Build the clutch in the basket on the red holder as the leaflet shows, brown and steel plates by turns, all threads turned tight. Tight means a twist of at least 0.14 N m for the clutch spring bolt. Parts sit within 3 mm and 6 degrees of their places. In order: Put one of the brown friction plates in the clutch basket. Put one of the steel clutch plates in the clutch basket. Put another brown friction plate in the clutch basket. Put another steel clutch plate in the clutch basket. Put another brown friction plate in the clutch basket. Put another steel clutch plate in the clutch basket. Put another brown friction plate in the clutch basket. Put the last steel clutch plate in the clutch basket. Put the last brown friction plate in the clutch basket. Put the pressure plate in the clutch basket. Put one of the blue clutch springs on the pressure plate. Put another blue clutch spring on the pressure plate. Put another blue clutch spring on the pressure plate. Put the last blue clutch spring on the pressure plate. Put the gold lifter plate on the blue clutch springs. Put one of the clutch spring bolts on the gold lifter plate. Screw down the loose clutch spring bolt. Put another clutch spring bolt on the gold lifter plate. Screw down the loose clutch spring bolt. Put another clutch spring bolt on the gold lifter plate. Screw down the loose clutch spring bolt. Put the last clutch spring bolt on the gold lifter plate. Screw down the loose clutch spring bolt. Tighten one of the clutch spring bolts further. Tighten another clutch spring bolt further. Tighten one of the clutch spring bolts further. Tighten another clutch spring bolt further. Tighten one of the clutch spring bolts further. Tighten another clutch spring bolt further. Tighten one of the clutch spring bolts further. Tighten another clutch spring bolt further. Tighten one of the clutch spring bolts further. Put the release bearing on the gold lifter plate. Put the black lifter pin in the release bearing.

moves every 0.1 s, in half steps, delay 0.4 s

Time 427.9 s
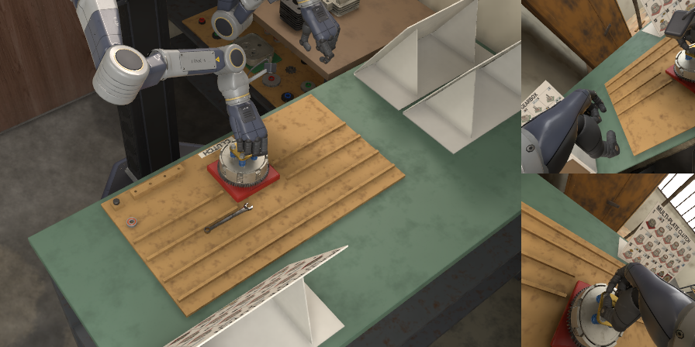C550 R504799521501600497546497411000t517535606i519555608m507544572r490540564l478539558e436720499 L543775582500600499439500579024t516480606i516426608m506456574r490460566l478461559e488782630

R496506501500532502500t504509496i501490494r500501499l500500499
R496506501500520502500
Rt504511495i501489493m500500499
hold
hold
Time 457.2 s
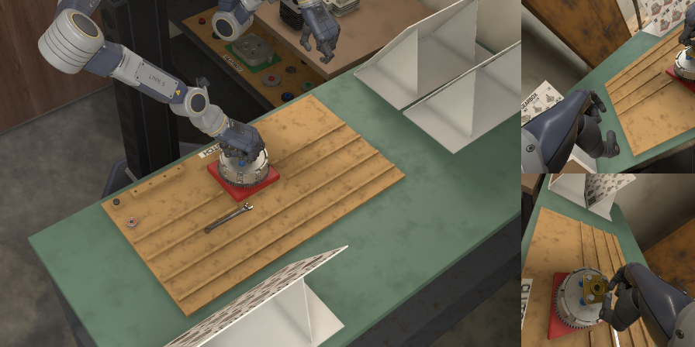C550 R497799515503600500600497505006t517532606i518562608m507544574r490540566l478539560e416695494 L543775582500600500439500579024t516480606i516426608m506456574r490460566l478461559e488783630

Rt501502498i501497497m500500499r500500499l501500499
Ri501497497m500500498r500501498
Rt500504498i500496498l500500498
Rt500504498m500500498r500501498
Rt500505498i501494497l500500498
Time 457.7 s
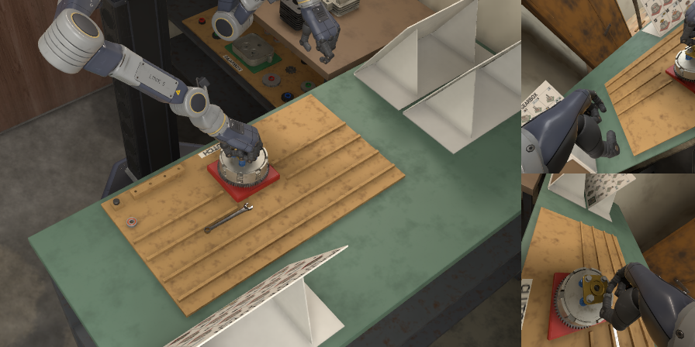C550 R497799516503600500600497506002t517533607i518556609m507544574r490540566l478539560e417695494 L543775582500600500439500579024t516480606i516426608m506456574r490460566l478461559e488783630

R498502501500502500500m500500498r500500498
Rt501506498i502493497
R498504501t501507497
R498506501500502500500i501492496m500500499
R497508503500510500500
R498508501500522500500t501509496i501491495r500500499l500501499
